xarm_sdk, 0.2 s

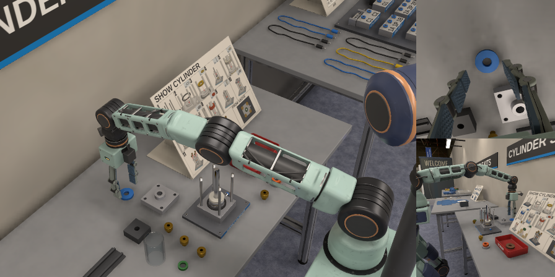R 723 27 56, -1 -1 -100, -5 -100 1, 60. Camera -104 858 1289, 40 -62 -67, -85 -53 -1
arm.set_servo_cartesian([723.2, 26.6, 55.9, 179.2, 0.5, -2.9])
arm.set_gripper_position(373)

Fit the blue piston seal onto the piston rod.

arm.set_servo_cartesian([723.2, 26.6, 41.9, 179.4, 0.1, -2.9])
